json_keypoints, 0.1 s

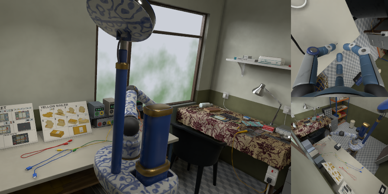R 336 -570 63, -5 -46 -89, -90 -36 24, 23, tips 0 -20 146, 17 10 147, -17 10 146. Base. Camera -876 666 818, 75 -61 -26, -61 -79 9
{"arm": {"points": [342.1, -515.0, 169.8, 355.6, -561.9, 58.0, 316.5, -577.6, 68.3], "thumb": [0.0, -19.9, 146.2], "index": [17.0, 9.9, 146.6], "middle": [-16.8, 9.8, 146.4]}, "base": [0.0, 0.0, 0.000]}

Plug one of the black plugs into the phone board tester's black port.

{"arm": {"points": [340.2, -533.6, 175.2, 356.1, -562.5, 57.7, 316.0, -579.9, 64.9], "thumb": [0.0, -20.0, 146.2], "index": [17.3, 10.2, 146.7], "middle": [-17.3, 10.2, 146.7]}}
